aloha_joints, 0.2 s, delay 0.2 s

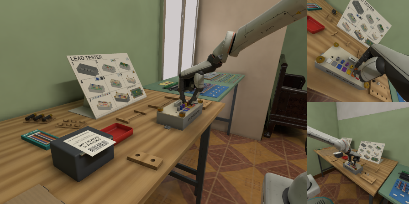R joints 39 -5 120 28 45 -74, 518 -233 78, 6 1 -100, 100 -4 6, 1, tips 21 51 176, 23 82 178, 9 64 90, -14 62 80, -31 59 72. Torso joints 319. Base. Camera 255 513 317, 49 -82 -31, -85 -52 2
[0.684, -0.088, 2.088, 0.494, 0.780, -1.295, 0.01, 0.021, 0.051, 0.176, 0.023, 0.082, 0.178, 0.009, 0.064, 0.090, -0.014, 0.062, 0.080, -0.031, 0.059, 0.072, 0.319, 0.000, 0.000, 0.000]

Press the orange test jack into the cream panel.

[0.684, -0.089, 2.083, 0.489, 0.785, -1.292, 0.03, 0.021, 0.049, 0.176, 0.023, 0.084, 0.178, 0.009, 0.064, 0.090, -0.014, 0.062, 0.080, -0.030, 0.059, 0.073, 0.319, 0.000, 0.000, 0.000]
